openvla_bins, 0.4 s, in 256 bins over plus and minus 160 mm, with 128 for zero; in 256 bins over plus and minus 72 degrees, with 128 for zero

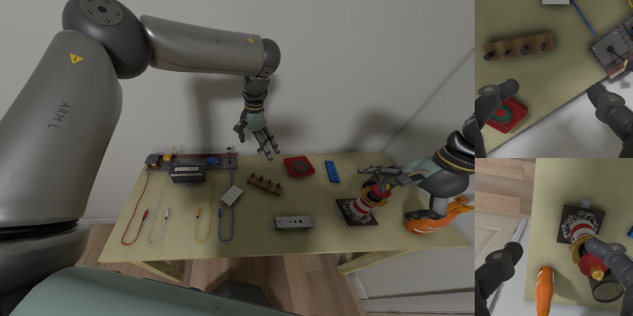R 417 113 414, 1 69 72, -27 -70 67, 59, tips 0 -39 145, 23 102 129, 0 38 146, -23 102 129. L 52 -54 607, 0 69 72, -74 -48 47, 65, tips 0 42 145, 23 -102 129, 0 -41 147, -23 -102 129. Base. Head 10 46. Camera 640, 0 -69 -72

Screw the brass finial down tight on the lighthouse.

done
